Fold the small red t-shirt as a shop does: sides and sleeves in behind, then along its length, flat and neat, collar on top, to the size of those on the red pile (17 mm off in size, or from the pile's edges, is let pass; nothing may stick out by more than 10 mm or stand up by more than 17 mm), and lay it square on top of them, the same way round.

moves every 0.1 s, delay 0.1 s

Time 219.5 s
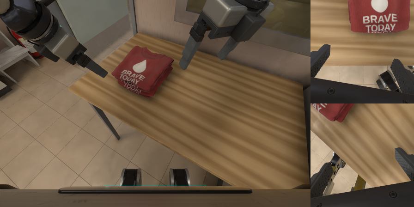C556 R528548314481598510590513543110e605500282 L452558327522591534572508431108e378521273 E500556

R501491491500503501500e504494493 L493485501495503505500
R502492491500502501500e504493492 L494486501495503505500
R502493492500502501500e504496493 L493487500496502504500
R501494492500502501500 L494488501497502504500
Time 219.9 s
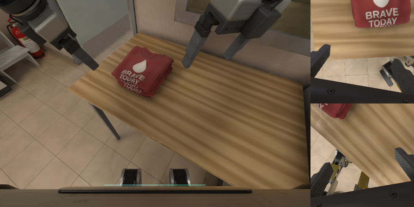C556 R528544310480597511591514539110e607498279 L449552328517595527568508427108e381518276 E500556

R501494493500502501500 L494489501497502504500e504490504
R502494494500502501500 L495490500497502503500
R501495495 L496492500497502502500
R500497497500501500500 L498496500
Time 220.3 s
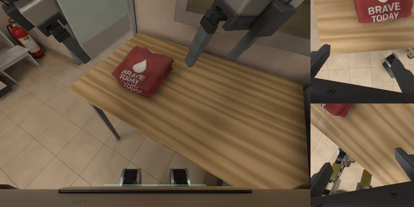C556 R529541307479597512592516536110e608498278 L446547328513597522565508425108e382515278 E500556

L499498500500500501500
hold
L500500500
hold
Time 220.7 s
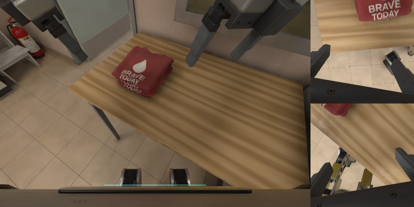C556 R529541307479597512592516535110e608498277 L446546328512597521565508424108e382514278 E500556

hold
L500501501
hold
hold
hold
